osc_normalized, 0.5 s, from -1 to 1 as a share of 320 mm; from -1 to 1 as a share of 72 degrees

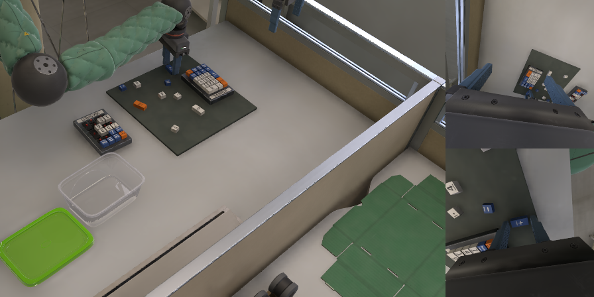R 540 133 28, 0 0 -100, -96 28 0, 44. L 821 259 285, 0 0 -100, 0 -100 0, 110. Camera 1389 -928 1088, -35 61 -72, 78 61 13

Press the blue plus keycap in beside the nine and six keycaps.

[0.002, -0.001, 0.000, 0.000, 0.000, 0.000, 0.30, 0.000, -0.002, 0.000, 0.000, 0.000, 0.000, -1.00]
